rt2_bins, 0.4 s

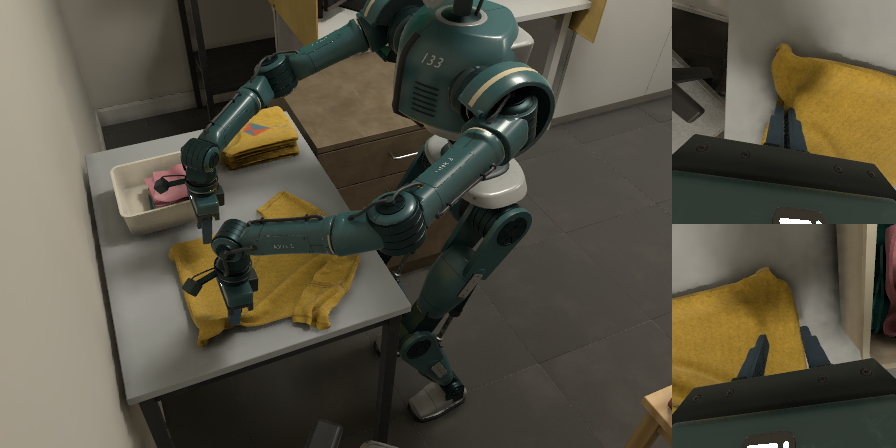R 593 -69 43, 11 0 -99, 0 -100 0, 45. L 596 188 32, 11 0 -99, 0 -100 0, 4. Base. Camera 694 967 988, -28 -68 -68, -92 38 0

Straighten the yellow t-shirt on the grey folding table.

0 133 129 122 128 128 128 152 128 128 128 128 128 128 255 128 128 128
